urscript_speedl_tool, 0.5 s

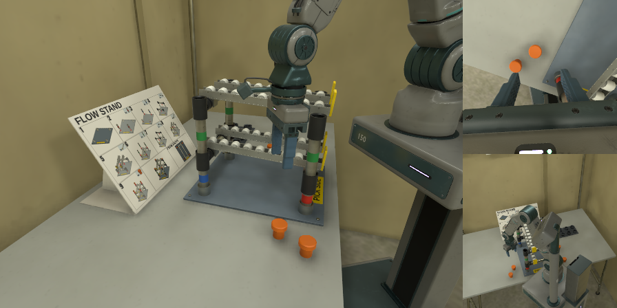R 109 261 539, -1 100 0, -18 -1 98, 62. Base. Camera 1227, 0 43 90, 100 0 0

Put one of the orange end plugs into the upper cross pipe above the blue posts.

speedl(in_tool([-0.001, -0.016, 0.204, 0.00, -0.01, -0.06]), a=5)
rq_move(112)
set_base([0.000, 0.000, 0.000])
